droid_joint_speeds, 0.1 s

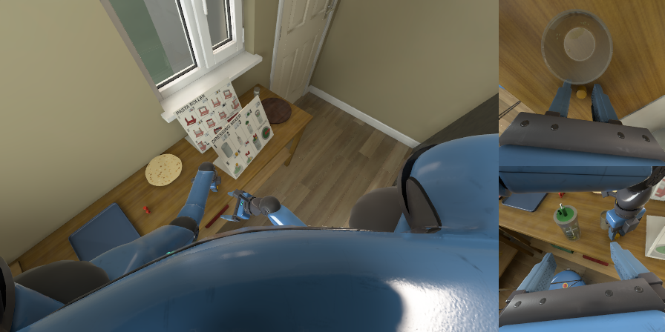R joints -33 -29 121 30 -50 139, 304 35 208, 34 69 -64, 90 -44 0, 94. L joints -16 15 57 0 -72 -86, 484 102 16, 0 0 -100, 98 -20 0, 36. Torso joints 810. Base. Camera 92 -14 956, 45 -10 -89, -22 -98 0

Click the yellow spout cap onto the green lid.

[-0.01, 0.00, 0.00, -0.01, 0.01, 0.01, 0.00, 0.00, -0.01, 0.01, 0.00, 0.00, 0.00, 1.00, 0.000, 0.000, 0.000, 0.00]
